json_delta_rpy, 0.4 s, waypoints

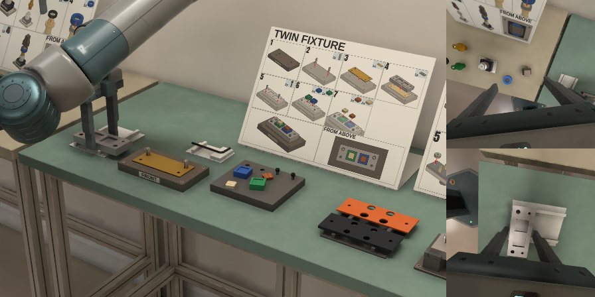R 456 -243 31, 0 0 -100, 91 -42 0, 68. L 672 36 284, 0 0 -100, 0 -100 0, 128. Camera -1098 -820 817, 88 16 -45, 17 -98 -1

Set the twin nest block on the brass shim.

{"right": {"position": {"x": 0.0, "y": -0.1, "z": -0.1}, "rotation": {"roll": -0.1, "pitch": 0.1, "yaw": -0.5}, "grip": 0.36}, "left": {"position": {"x": 0.2, "y": 0.6, "z": 0.3}, "rotation": {"roll": -0.1, "pitch": -0.1, "yaw": 0.0}}}
